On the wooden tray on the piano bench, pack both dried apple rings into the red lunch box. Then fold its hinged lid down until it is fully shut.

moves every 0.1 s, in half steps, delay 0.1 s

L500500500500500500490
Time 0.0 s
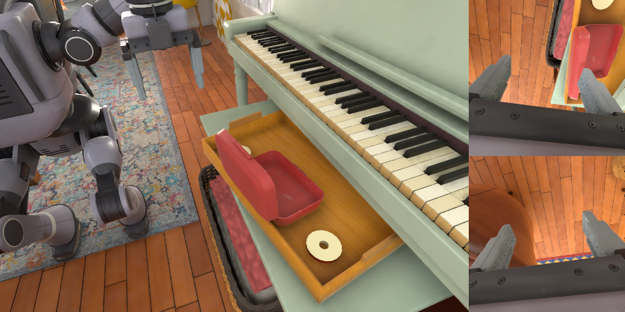C541 R375554300500600500595500531094e306511318 L467555361500600500595500532094e466513432

L504512511
L513530530500498500500
L515534533498496501500
L510528524
L507520519
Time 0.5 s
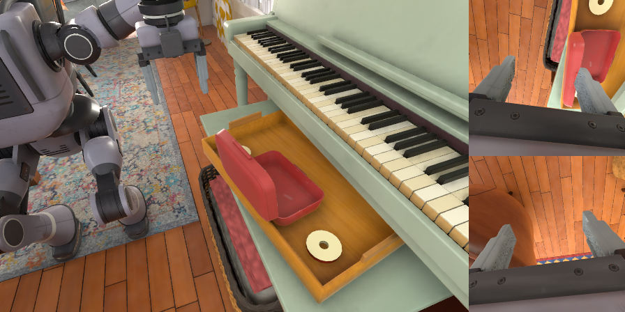C541 R375554300500600500595500531094e306511318 L470561366500600498594501533084e469521437

L507518516501498497500
L508518518
L508518518500498500500
L510520520e510560508
L506522518e503538512
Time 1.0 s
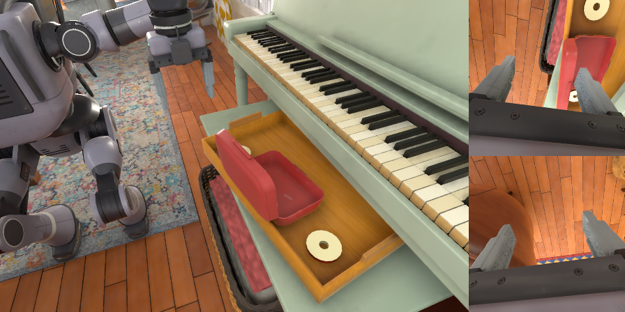C541 R375554300500600500595500531094e306511318 L472566371500600498594500535084e472533440

L508526521499500498500e480464540
L513532530499498498500e462422557
L515536537e461436551
L517542541500496500500e466460544
L522552552497496499500
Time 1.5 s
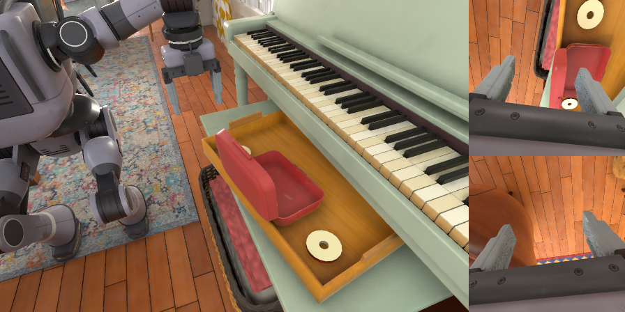C541 R375554300500600500595500531094e306511318 L475575379501600498593500536084e466527450

L527566561497496499500
L532574558497494499500
L535578551499494498500
L538582545499494498500
L540582537497494499500
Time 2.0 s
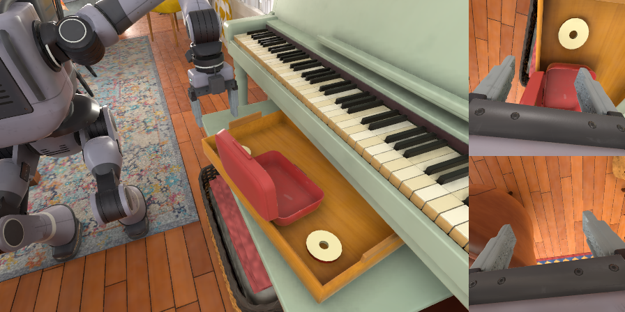C541 R375554300500600500595500531094e306511318 L484595394502600495591500541084e457521461

L542584531499494498500
L540584528499496498500
L532576523499496498500
L523558515
L511530507500498500500
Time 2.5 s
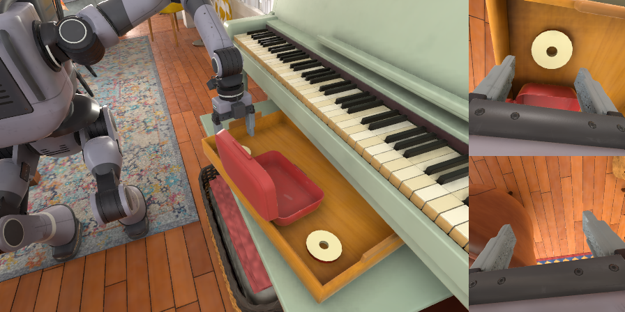C541 R375554300500600500595500531094e306511318 L494617402503600494589500545084e460525459

L504508502
hold
hold
L500516500
L499534503
L499544503
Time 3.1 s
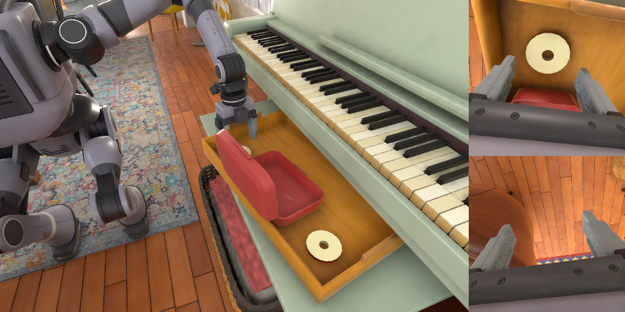C541 R374554300500600500595500531094e306511318 L495621402503600494589500546084e462527457

L501542502
L501536502
L500524500
L500510500
L500502500
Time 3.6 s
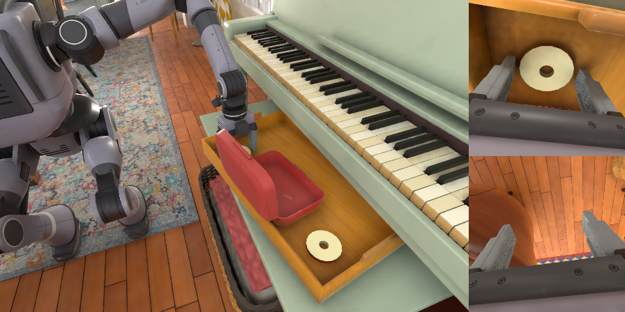C541 R375554300500600500595500531094e306511318 L495631403503600494589500546084e465530454

L500500500
L500500500500500500480
hold
hold
hold
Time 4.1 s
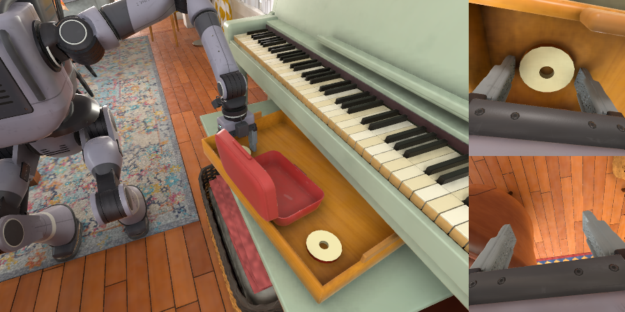C541 R375554300500600500595500531094e306511318 L495631403503600494589500546072e465530454

hold
hold
L500498500
L501484497500500500495
L504468495
L509458488
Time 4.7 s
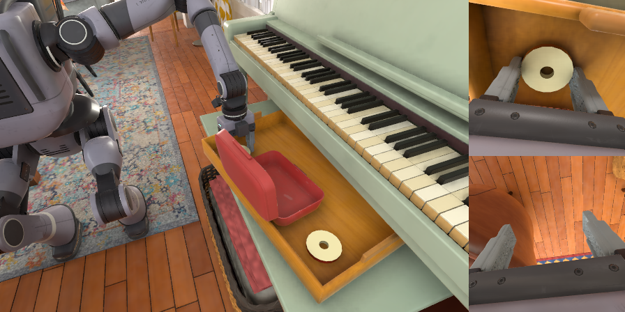C541 R375554300500600500595500531094e306511318 L495630403503600494589500546067e465530454

L510458482
L509472488
hold
hold
hold
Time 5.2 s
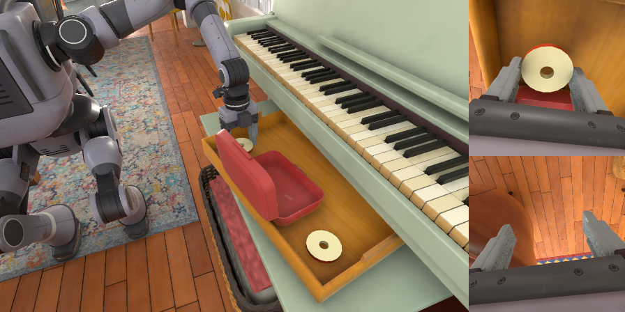C541 R375554300500600500595500531094e306511318 L497621400503600494589500546067e464529455

L509484483
L521468464
L530470449
L538480438
L542494431
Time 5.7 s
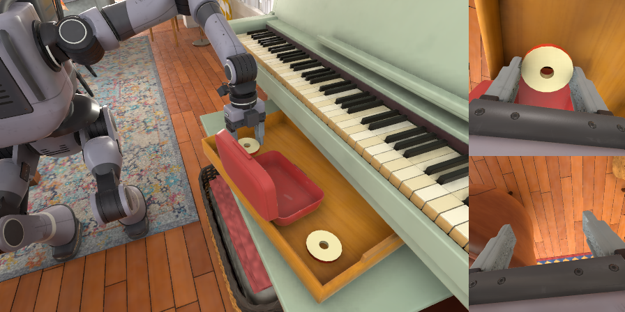C541 R375554300500600500595500531094e306511318 L502616391503600494589500546067e466532453

L545506427
L540522434
L531534451
L524546462
L519554470
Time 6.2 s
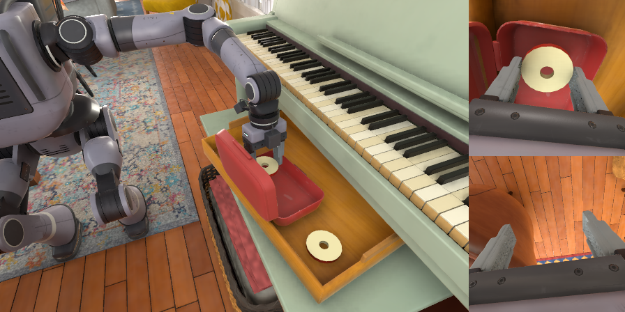C541 R375554300500600500595500531094e306511318 L513621375502600494589501546067e474548438

L511548484
L504534495499500498512
L500516500
hold
hold
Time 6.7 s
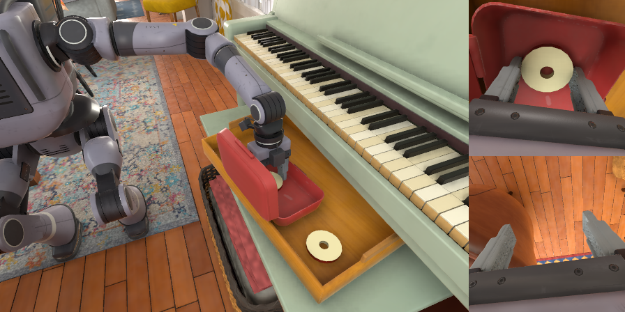C541 R374554300500600500595500531094e306511318 L515630371503600494589500546069e475555432

hold
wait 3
L502484499
L504466495499500498500
L509458483493500497500
L517458469488498495505
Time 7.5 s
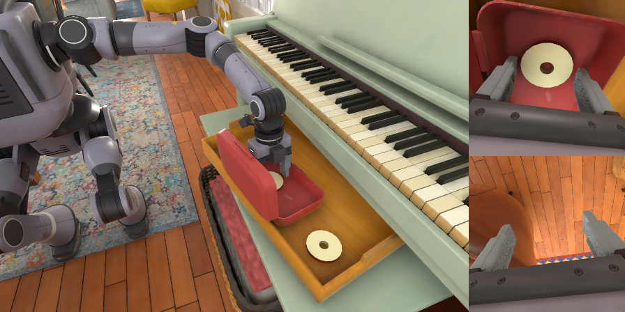C541 R375554300500600500595500531094e306511318 L515626371504600493589500546079e475554433

L527460451480498491500
L534464436476500487500
L539472428473500486500
L539480425470500485500
L539486425470500485500
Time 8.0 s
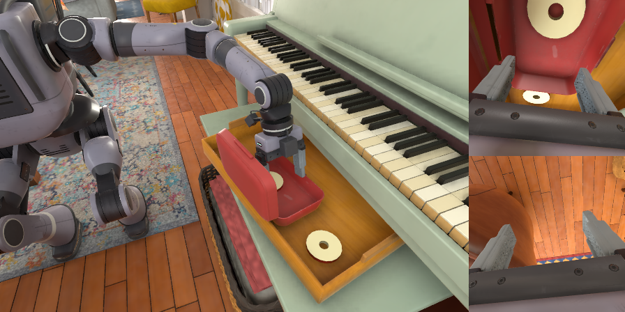C541 R375554300500600500595500531094e306511318 L523616357513596475589500546084e475555430

L539492425470500485500
L538504426469502483500e499522468
L536514427471502482500e497524464
L530524438476500487500
L523532452483500491500
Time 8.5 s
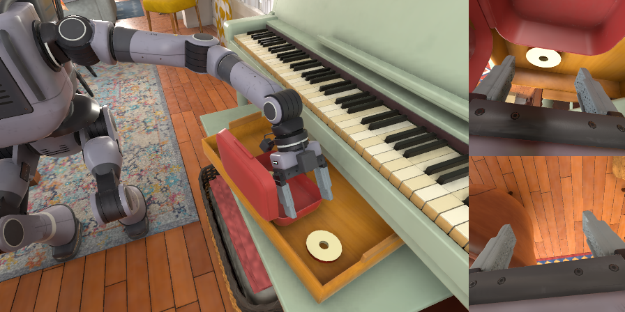C541 R375554300500600500595500531094e306511318 L534616337526582449589500545084e475562420

L512522474490500494500
hold
L501502502
L500502500
hold
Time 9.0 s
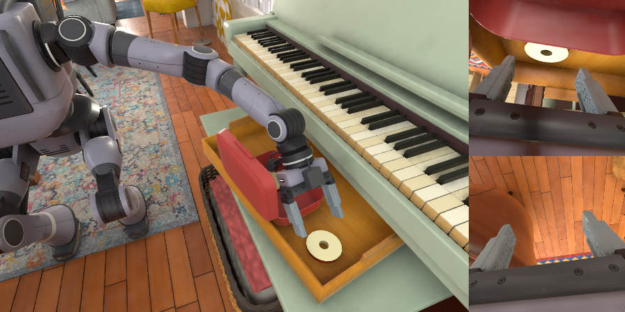C541 R374554300500600500595500531094e306511318 L537620330529576443589500545084e474566415

L501502497
L506514487
L511528475
L511534472
L511530475
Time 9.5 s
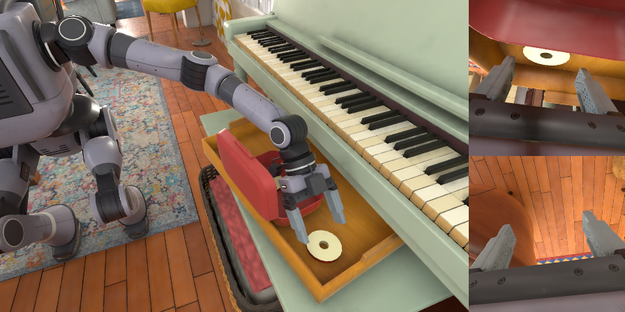C541 R375554300500600500595500531094e306511318 L538623327529577443589500545084e473569409

L508524479
L507518484
L505510492
hold
hold
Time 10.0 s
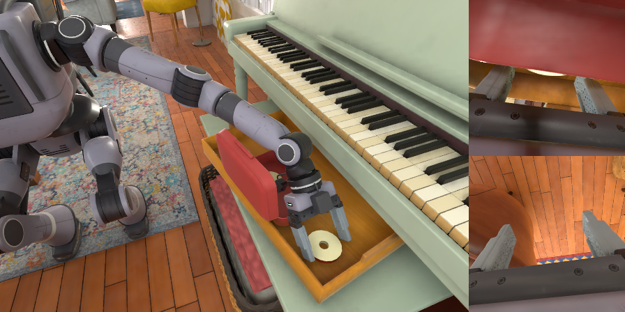C541 R375554300500600500595500531094e306511318 L540629322529577442589500545084e469572397

L500500500502500499480
hold
hold
hold
L500496500
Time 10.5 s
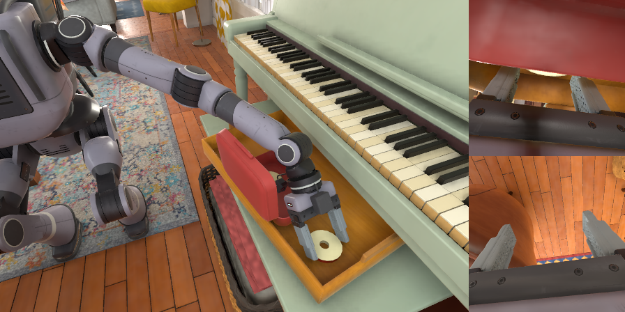C541 R375554300500600500595500531094e306511318 L540629322529577443589500545070e469572397

L498484501
L499468505
L497458511501498502495
L493458516
L494472513
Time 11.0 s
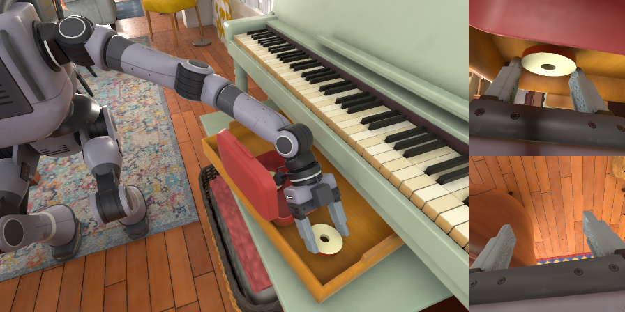C541 R375554300500600500595500531094e306511318 L540623323529577444589500546067e471569403

hold
hold
hold
hold
hold
L491482517503498501500
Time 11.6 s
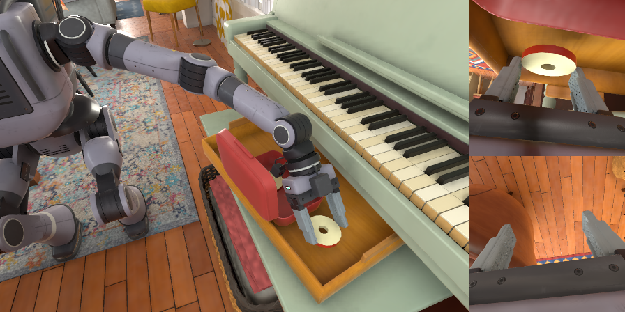C541 R375554300500600500595500531094e306511318 L539620325529577444589500546067e472568407

L481464539504498502500
L472466563504498502500
L463480575504498502500
L459492580502496503500
L460502577502496503500
